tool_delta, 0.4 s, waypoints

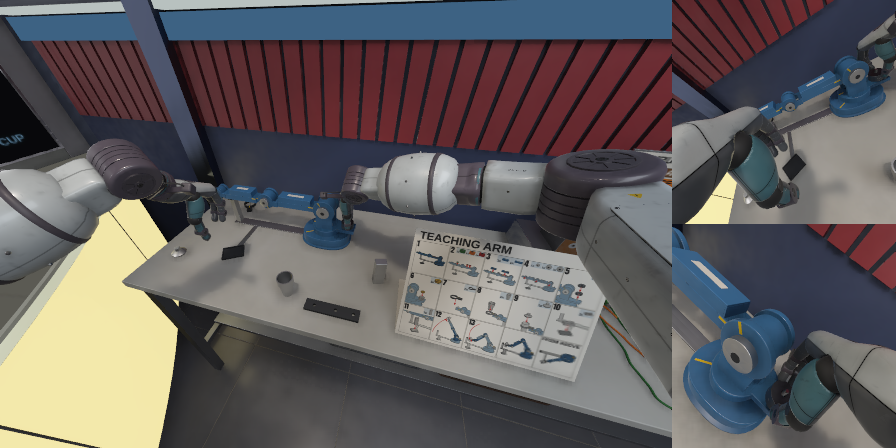R 43 531 683, 1 100 2, 0 -2 100, 39, tips 22 22 153, 30 82 154, 6 82 154. L -349 400 491, 1 100 0, -5 0 -100, 59, tips 22 -18 153, 30 -97 155, 6 -97 155. Base. Head 3 39. Camera 1483, 0 63 78, 100 0 0

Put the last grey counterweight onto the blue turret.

R500500500500500500503t500499500i500502500m500501500 L500500499501500501499t500501500i501500500m500501500 B500500500
